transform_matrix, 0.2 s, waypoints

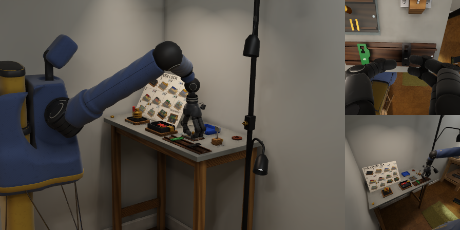R 701 -251 920, 3 1 -100, 15 -99 -1, 26, tips 0 -25 159, 15 24 160, -15 23 160. Base. Camera -472 -2390 1658, 43 87 -25, 90 -44 1
matrix: 0.988 0.152 0.034 0.701 0.152 -0.988 0.014 -0.251 0.036 -0.009 -0.999 0.920; gripper: 0.026; thumb: 0.000 -0.025 0.159; index: 0.015 0.024 0.160; middle: -0.015 0.023 0.160
base: 0.000 0.000 0.000

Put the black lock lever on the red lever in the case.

matrix: 0.983 0.184 0.008 0.702 0.184 -0.983 0.009 -0.262 0.009 -0.008 -1.000 0.910; index: 0.015 0.024 0.161
base: 0.000 0.000 -0.001
